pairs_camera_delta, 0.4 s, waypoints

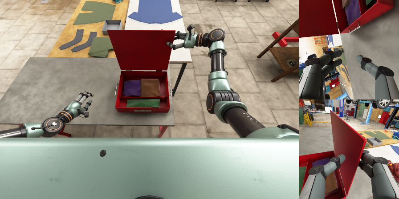R 118 -339 642, -87 -21 46, 36 -89 27, 15, tips 0 -17 146, 12 15 147, -12 15 147. L -354 -6 654, 24 -52 82, -25 78 57, 32, tips 0 25 145, 12 -24 146, -12 -24 146. Base. Head 0 63. Camera 1637, 0 -45 -89

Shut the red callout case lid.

R: position x=-1 y=+5 z=-2 rotation rx=+0.9 ry=-0.3 rz=-0.5 grip=-2 thumb thumb_x=+0 thumb_y=+0 thumb_z=+0 index index_x=+0 index_y=-2 index_z=-1 middle middle_x=+0 middle_y=-2 middle_z=-1 | L: position x=+0 y=+0 z=+0 grip=+1 thumb thumb_x=+0 thumb_y=+0 thumb_z=+0 index index_x=+0 index_y=+0 index_z=+0 middle middle_x=+0 middle_y=+1 middle_z=+0 | base forward=+0 left=+1 turn_left=+0.0 | head pan=-0.1 tilt=-0.1
